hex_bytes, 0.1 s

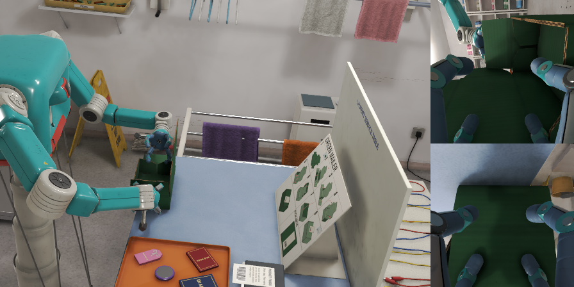R -128 1004 1397, 2 58 81, -71 -57 42, 65, tips 0 -39 123, 40 0 123, 0 39 123, -39 0 123. L -124 983 1642, -2 8 -100, -67 74 7, 78, tips 0 45 123, 45 0 123, 0 -46 123, -45 0 123. Base. Camera 1087, 4 49 87, 100 -9 0

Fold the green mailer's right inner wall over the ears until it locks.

7F280E8138008008007B18008008008008008008008008008008008008008008008008008003DD800800800800800800800800800800800800800800800
